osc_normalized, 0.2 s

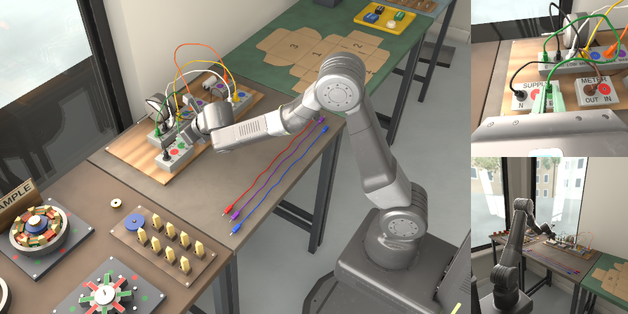R 719 139 904, 70 0 -71, 0 -100 0, 11. Base. Camera -49 845 1839, 44 -55 -71, -80 -60 -3

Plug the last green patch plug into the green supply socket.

[-0.001, -0.003, -0.020, -0.013, -0.013, 0.000, 1.00, 0.000, 0.000, 0.000]
